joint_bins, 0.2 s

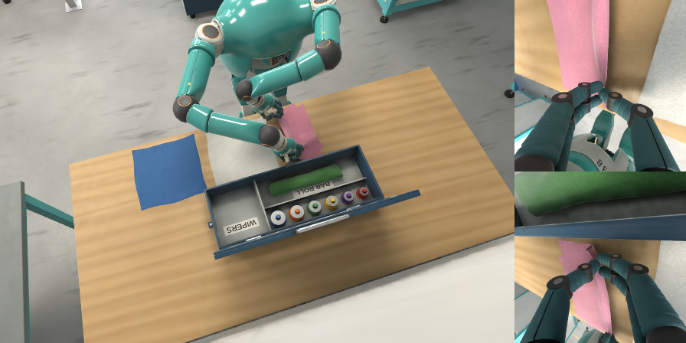R joints 114 56 -75 90 -71 66 -34, 566 -26 31, 0 46 -89, 0 -89 -46, 0, tips 0 -8 146, 12 3 147, -12 5 147. L joints 143 15 -97 91 -64 100 8, 368 -37 32, 2 53 -85, 0 -85 -53, 0, tips 0 7 146, 12 -4 148, -12 -4 147. Torso joints 342. Base. Camera 1064 -298 1180, -38 9 -92, 27 96 -2

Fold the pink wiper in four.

128 129 128 129 128 128 127 0 128 123 130 128 133 129 128 132 129 128 127 128 126 128 128 128 0 128 132 129 128 123 129 128 123 129 128 128 128 128
